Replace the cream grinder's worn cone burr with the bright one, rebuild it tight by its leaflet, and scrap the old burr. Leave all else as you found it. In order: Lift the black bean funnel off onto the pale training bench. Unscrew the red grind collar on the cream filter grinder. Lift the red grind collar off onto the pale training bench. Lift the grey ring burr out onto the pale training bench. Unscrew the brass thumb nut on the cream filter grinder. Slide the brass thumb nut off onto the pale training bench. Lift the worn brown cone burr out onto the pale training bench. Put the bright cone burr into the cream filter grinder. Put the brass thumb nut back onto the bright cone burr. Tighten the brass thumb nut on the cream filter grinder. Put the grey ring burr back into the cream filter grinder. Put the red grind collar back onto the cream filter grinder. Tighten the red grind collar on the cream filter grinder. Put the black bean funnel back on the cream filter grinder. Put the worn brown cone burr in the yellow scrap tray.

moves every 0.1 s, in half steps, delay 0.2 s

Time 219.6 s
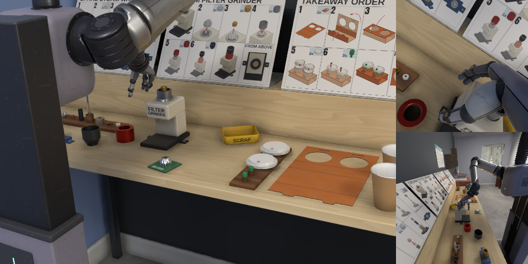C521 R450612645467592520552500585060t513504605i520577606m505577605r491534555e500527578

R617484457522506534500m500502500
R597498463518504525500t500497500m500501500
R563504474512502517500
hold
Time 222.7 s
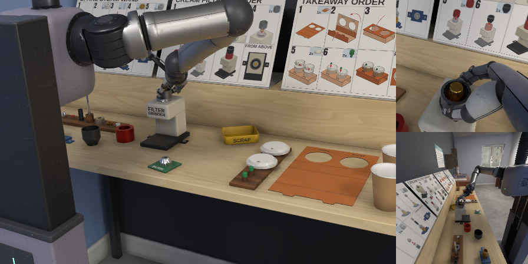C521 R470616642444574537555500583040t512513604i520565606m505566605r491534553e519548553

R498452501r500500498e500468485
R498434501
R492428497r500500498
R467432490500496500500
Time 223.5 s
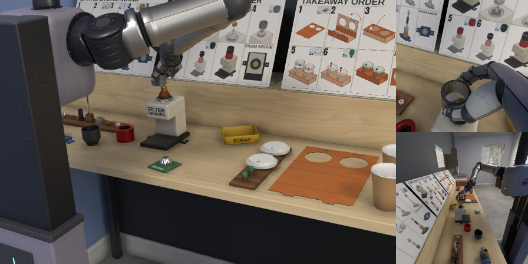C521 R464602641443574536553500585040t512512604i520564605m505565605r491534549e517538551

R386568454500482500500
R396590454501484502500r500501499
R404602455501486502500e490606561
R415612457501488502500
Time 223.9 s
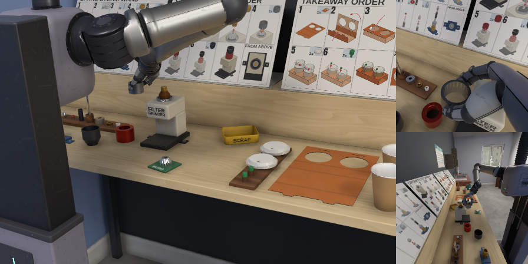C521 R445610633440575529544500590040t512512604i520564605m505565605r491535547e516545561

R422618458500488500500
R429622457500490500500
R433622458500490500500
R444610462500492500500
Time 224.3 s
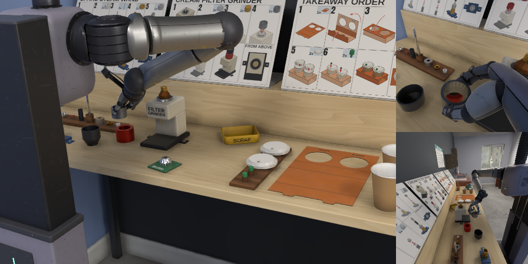C521 R433628627438575525538500593040t512512604i520564605m505565605r491536547e513562569

R456590469500494500500
R471558478
R484532488
R493512494
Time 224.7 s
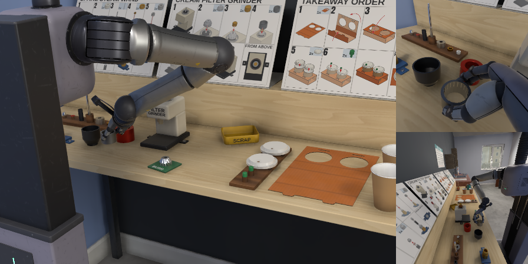C521 R425644621437574523534500594040t512512604i520564605m505565605r491536547e508576573

hold
hold
hold
R499510498
R497520499e498518495
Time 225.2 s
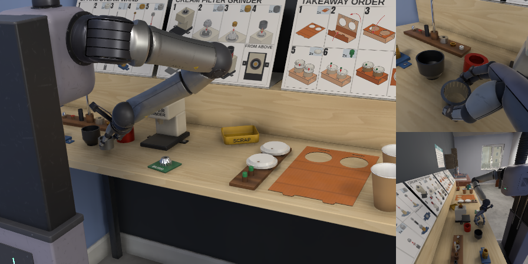C521 R425645621437574523534500594040t512512604i520564605m505565605r491536547e507577573

R497526499
R498522501t502517497i499493499m500493499
Rt501506500i500497500m500497500
Rt500499500i500501500m500501500
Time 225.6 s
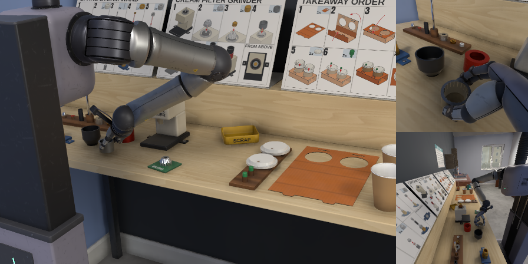C521 R424649621437574523534500594040t512512604i520564605m505565605r491536547e507580572

Rt500498500i500502500m500502500
Rt500497500i500503500m500503500
Rt500496500i500504500m500504500
Rt500491500i500510500m500509500r500499504
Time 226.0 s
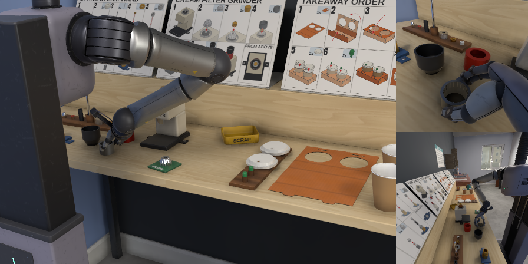C521 R424649621437574523534500594044t512510605i520567606m505567605r491536547e506580572

Rt500493500
Rr500500505
R498496501r500499505
R498474501
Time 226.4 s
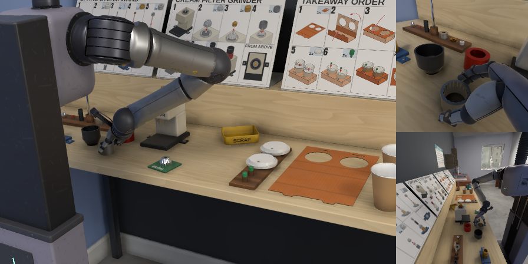C521 R424649621437574523534500594060t512502605i520576606m505575605r491535550e506580572

R502448504499502498500r500499503
R515418519491510491500
R531400536485518481500t501503500i500497500m500496500
R546386550479526472500t501511500i500489500m500488500e499374542
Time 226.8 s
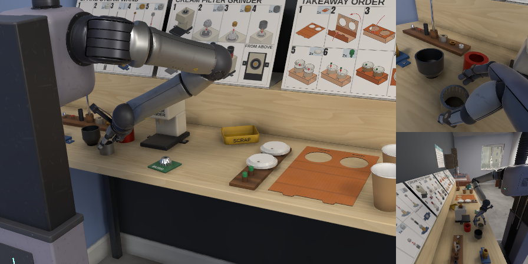C521 R425645621438575523535500594062t512502605i520577606m505576605r492534555e507578573

R555382554475530468500t500511500i500489500m500488500
R558384553474532466500t500511500i500490500m500495500
R562386551473532464500t500503500m500496500
R566392550473532464500t500503500e476378511
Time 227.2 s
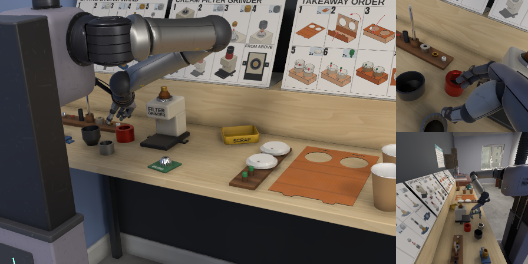C521 R433629629451585522547504588043t513511605i520567606m505566605r491534555e508561578

R571400547474532466500t500500499m500498500
R578410542472532466500t500508499i500495499m500496499r500500499
R585422539473532468500t500502500i500498500m500498500r500500501
R594436535475534468500t501509499i500495499m500495499r500500499
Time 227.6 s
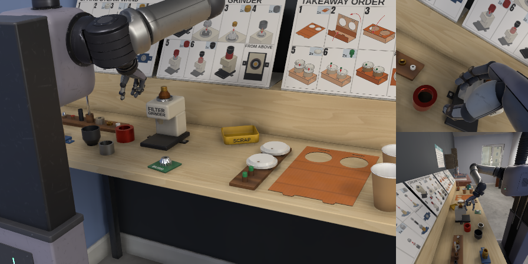C521 R446611637474595515564505576034t513515604i520562605m505563605r491534555e503538580

R601450530475534468500t500498500i500502500m500501500r500500501
R595466521478530470500
R583478515481524476500
R556488508488516483500
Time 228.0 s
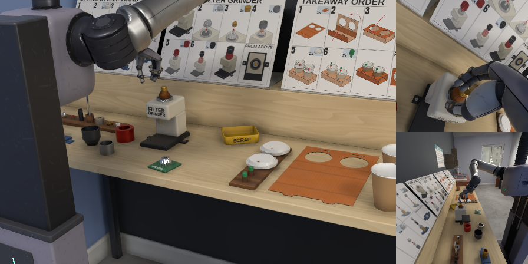C521 R461603642492600505577503563030t513518604i520561605m505561605r491534555e500530580

hold
R512496501
hold
hold
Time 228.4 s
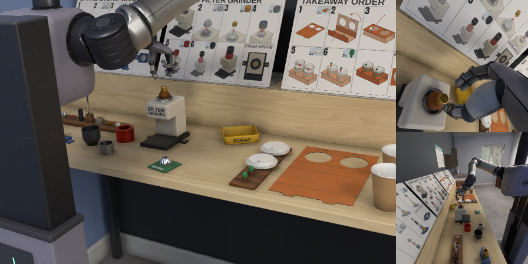C521 R469602643499600500582500558033t513516604i520562605m505562605r491534556e500529579

hold
R497506499500508500500
R497514499500516500500t500505500i500498500m500498500r500500499
R497524499499526498500t500500501i500501500m500501500r500499500
R499532498499534498500t500506500i500497500m500497500r500500499e485524531
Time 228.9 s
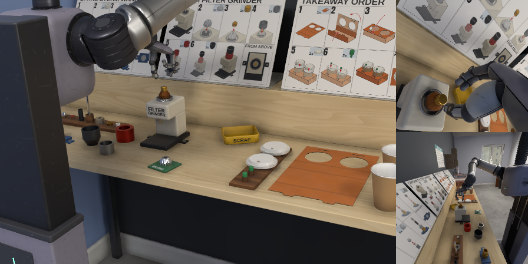C521 R469602643500600500583500555032t513517604i520562605m505562605r491534556e499529580

R499536498500538500500t500499500i500500501m500500501r500500501
R497540499500540500500i500499500
R497536499500536500500m500501500
R497530499500534500500t500501500i500499499m500499499
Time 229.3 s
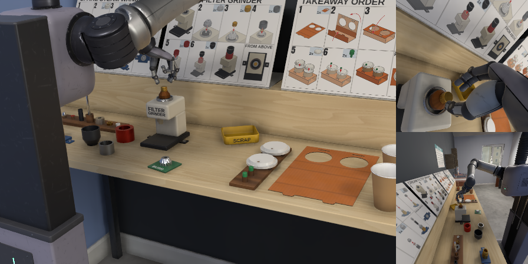C521 R469608643500600500592500538030t513519604i520561606m505561606r491534556e497533585

R497518499500548500500t500501500i500499500
R500508500500568500500m500499500r500500499
R498502501500600500500
R498500501499626498500e446526546
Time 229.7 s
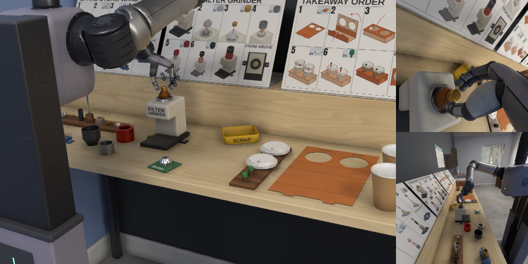C521 R469611643500600500598500520029t513519604i520560605m505560605r491534556e494535588

R496500500499644498500
R496498500499652498500
R497498497500654500500
R497498497500654500500
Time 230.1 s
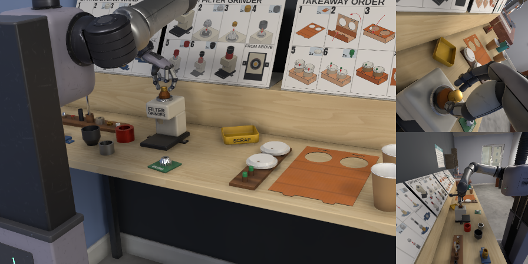C521 R469612643500600500585500447028t513519604i520560605m505560605r491534555e486541596

R498498496500654500500
R497498499499656498500
R499498498497656499500
R499498498498656501500
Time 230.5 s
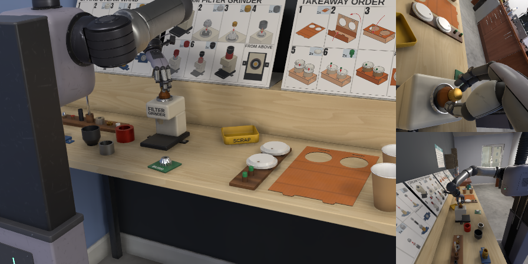C521 R469612643500600501528501404028t513519604i520560605m505560605r491534555e484547598

R499498498500656500500
R500498500500656500500
R499498498500656500500
R499496498498656501500e596492405
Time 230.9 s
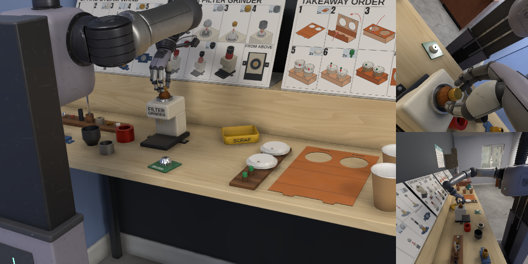C521 R469612643501600501448501415028t513519604i520560605m505560605r491534555e490551595

R499496498499656503500
R497496499501654502500t500503500i500496500m500496500
R497496497501640502500t500504500i500495500m500495500
R495496498503618503500t500504500i500495500m500495500
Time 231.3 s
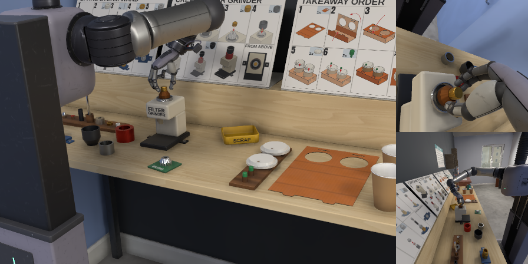C521 R470612643501600499400501491027t513519604i520559605m505559605r491534555e507549579

R495496498503578503500t500504500i500495500m500495500
R495496498502544504500t500504500i500499500m500495500
R496498500501518502500i500501500m500495500
Rt500504500m500495500
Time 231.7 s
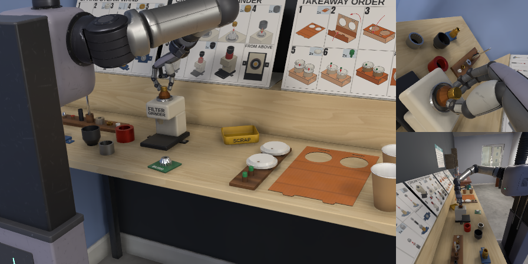C521 R469612643500600500409500542016t513524604i520554606m505553605r491534555e512544569

Rt500501499i500498499m500499499
R497498499t500506498i499495499m500497498r500500499
R497498499500498500500t500507498i499495499r500500497
R497498499500492500500t501508498i499496499m500496498
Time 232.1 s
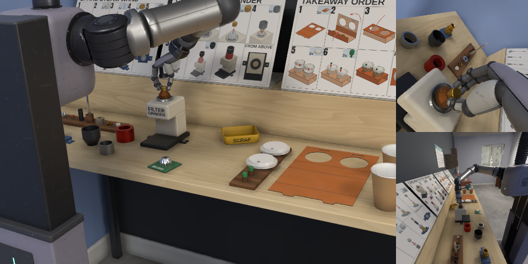C521 R469612643500600500410500544015t513525604i520554605m506551606r491534555e512543568

R497498499500480500500t501509498i500495499m499495498
R497498499499442498500t501510497r500500498
R497498499499400498500r500500498
R497498499500368500500i499494498m500494498r500500498
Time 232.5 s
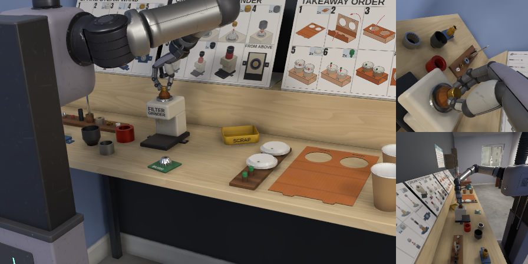C521 R469612643500600500408500539012t513527604i520553605m505551605r491534552e512544569

R497498499500352500500t500510497i499493498r500500498
R497498499499346503500t500512496i498492497m500493497r500501498
R497498499499344503500t501513495i498491497m500492496r500501498
R497498499498344501500t500511497i499492498m500493497r500501498
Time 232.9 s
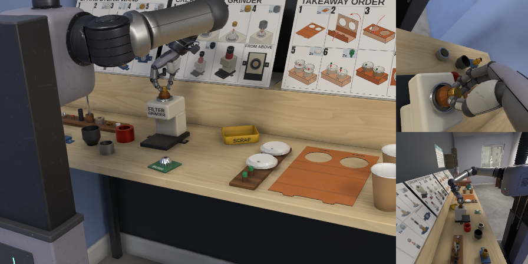C521 R469612643501600500407501464011t513528604i520553605m505551605r491534549e503550584

R499496498498344501500t500510497i499493498
R499496498499344498500t500509498m500494498r500501499e419478554
R499496498499344498500t501510497r500501499e426450540
R499496498499344498500i499494498e437432526
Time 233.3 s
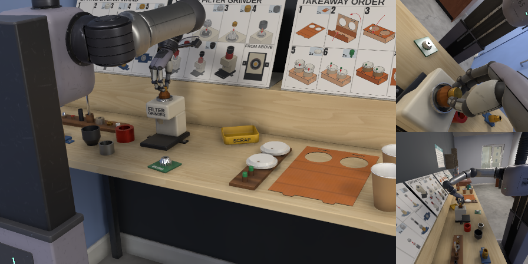C521 R469612643500600501464501407012t513527604i520552605m505551605r491535547e489551596

R500498500497344499500
R502498499497342499500
R502498499497342499500t501512496i499493498
R502498499497342499500t501513496m500493497
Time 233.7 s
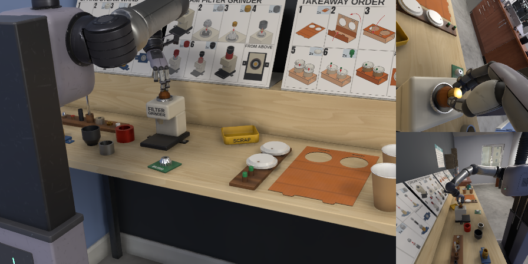C521 R469612643500600501545501411012t513527604i520552605m505551605r491536547e481542599

R502498499498344501500t501515495i499492498m500492497
R500498500500344500500t502515495
R501498502500344500500
R501498502500344500500i499494498m499494497
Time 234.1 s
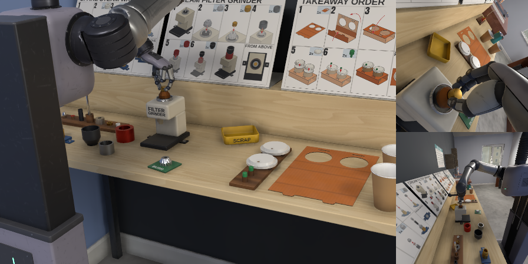C521 R469612642500600500597500474011t512526604i520550605m505550605r491536547e484533595

R498498501500344500500
R498498501499342503500
R498498501499342503500
R498498501499342503500
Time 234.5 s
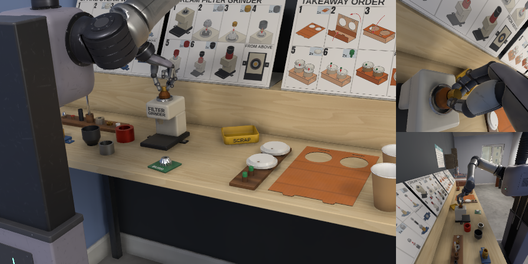C521 R469612643501600500584500554011t512525604i520550605m505548605r491536547e493526585

R497498499501348502500t501513496i499496499m500497499
R497496499503378501500t500505499i500498500m500499500
R497496499503416501500t499499500i500501500m500501500
R497498499503454501500t499497500i500501500m500502500
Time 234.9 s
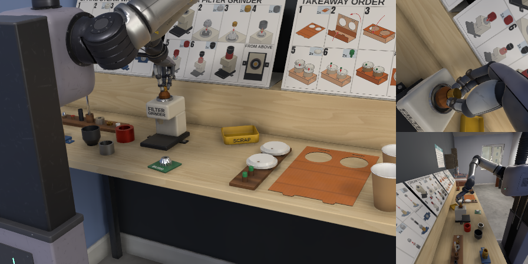C521 R469612643501600499528501596011t513526604i520551605m505548605r491536547e501524575

Rt499496500i500502500m500503500
Rt499496500i500503500m500504500
Rt500496500i500507499m500508500r500499504
Rt500497500
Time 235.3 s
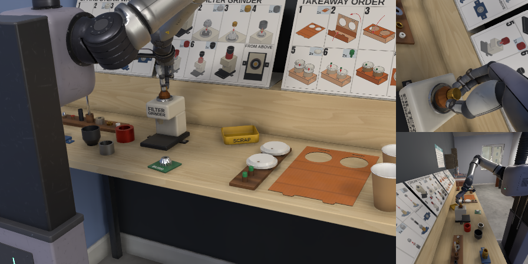C521 R469612643501600500500500600018t513522605i520554606m505552605r491536547e504523570

Ri500504500m501505500r500499504
Rr500499505
hold
Rm500501500r500499503
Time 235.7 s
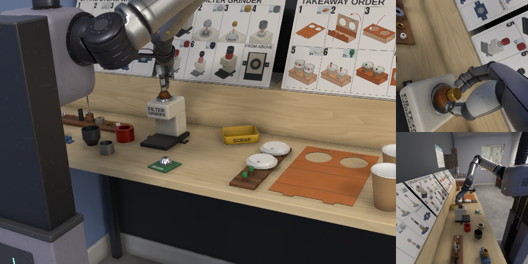C521 R469612643500600500500500600027t513519604i520559605m505559605r492535552e504523569

Rr500500502
Rr500500501
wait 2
R497500499500532500500
R497500499500566500500
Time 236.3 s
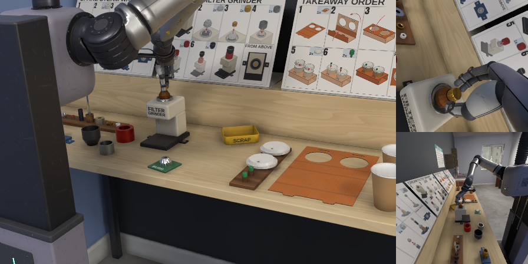C521 R469612642500600500500500600028t513519605i520559605m505560605r492534555e504523569

R496500500500604500500
R496498502500630500500
R496498502502646499500
R496498502501652497500e431516585
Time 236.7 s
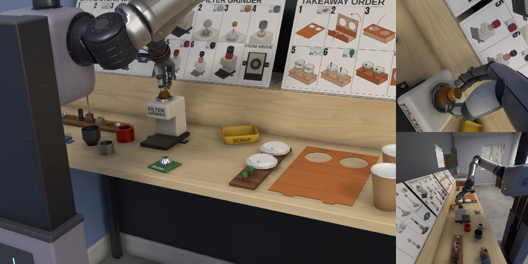C521 R469612642500600499534501594028t513519605i520559605m505560605r492534555e503524572

R497498499501654497500
R497498497499656498500
R496498495499656498500
R494498496499656498500
